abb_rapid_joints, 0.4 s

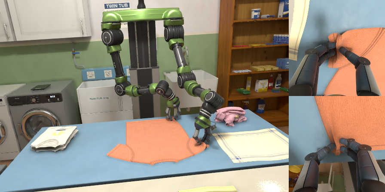R joints -50 3 101 26 -73 139, 337 156 868, 0 0 -100, 1 -100 0, 10, tips 0 -12 146, 12 15 146, -12 15 146. L joints 9 31 61 39 -84 101, 670 242 868, 0 0 -100, 36 -93 0, 8, tips 0 14 146, 12 -11 147, -12 -12 147. Torso joints 678. Base. Camera 1620 -101 1458, -95 5 -31, 7 100 -6
T_ROB_R: MoveAbsJ [-50.2,3.0,100.7,25.6,-72.8,138.7], vmax, fine, tool0;
T_ROB_R: g_MoveTo 10.0;
T_ROB_R: Set_thumb [0.0,-11.9,145.8];
T_ROB_R: Set_index [11.5,15.2,146.3];
T_ROB_R: Set_middle [-11.5,15.3,146.2];
T_ROB_L: MoveAbsJ [8.8,31.2,60.7,39.2,-83.7,100.6], vmax, fine, tool0;
T_ROB_L: g_MoveTo 8.5;
T_ROB_L: Set_thumb [0.0,14.5,145.5];
T_ROB_L: Set_index [11.5,-10.6,146.7];
T_ROB_L: Set_middle [-11.5,-11.5,146.5];
Set_torso [677.6];
Set_base [0.0,0.0,0.0];

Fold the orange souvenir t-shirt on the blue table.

T_ROB_R: MoveAbsJ [-49.6,2.4,101.0,26.1,-72.8,138.0], vmax, fine, tool0;
T_ROB_R: g_MoveTo 0.0;
T_ROB_R: Set_thumb [0.0,-3.0,145.9];
T_ROB_R: Set_index [11.5,8.9,147.2];
T_ROB_R: Set_middle [-11.5,8.8,147.1];
T_ROB_L: MoveAbsJ [8.3,31.7,59.4,39.2,-82.9,100.5], vmax, fine, tool0;
T_ROB_L: g_MoveTo 0.0;
T_ROB_L: Set_thumb [0.0,6.9,145.5];
T_ROB_L: Set_index [11.5,-3.1,146.6];
T_ROB_L: Set_middle [-11.5,-3.8,146.5];
Set_base [0.1,0.1,0.0];
